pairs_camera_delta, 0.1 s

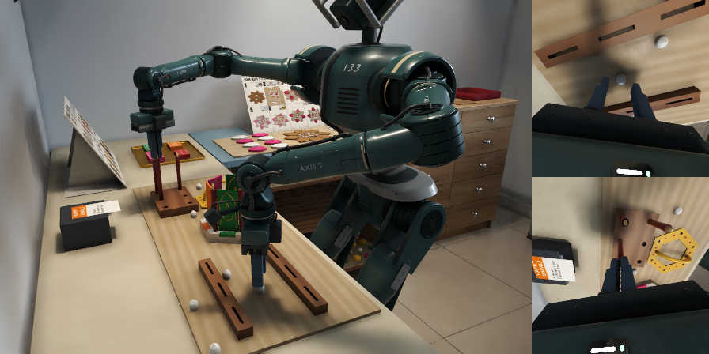R -311 -67 1200, 1 94 34, 71 -25 66, 4. L -13 191 832, 2 94 34, 10 -34 93, 38. Base. Camera 1294, -1 -94 -34

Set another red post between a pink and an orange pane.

R: position x=+9 y=-38 z=-20 rotation rx=+0.0 ry=+0.1 rz=+0.0 grip=-4 | L: position x=+0 y=+0 z=+0
